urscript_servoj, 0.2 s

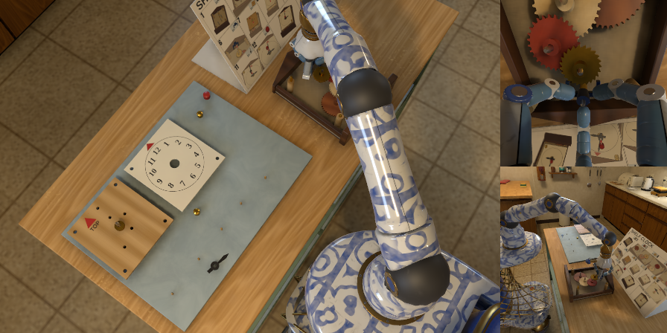R joints 35 59 -11 59 9 63 -95, 517 -397 51, -3 -1 -100, 64 77 -2, 27, tips 0 -21 133, 19 11 132, -19 11 132. Torso joints 516. Base. Camera 210 279 1213, 22 -28 -93, -82 -57 -3
servoj([0.6133, 1.0259, -0.1901, 1.0380, 0.1543, 1.1031, -1.6615])
rq_move(207)
set_thumb([0.000, -0.021, 0.133])
set_index([0.019, 0.011, 0.132])
set_middle([-0.019, 0.011, 0.132])
set_torso([0.516])
set_base([0.000, 0.000, 0.0000])

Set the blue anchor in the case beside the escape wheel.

rq_move(222)
set_thumb([0.000, -0.016, 0.133])
set_index([0.015, 0.009, 0.132])
set_middle([-0.015, 0.009, 0.132])
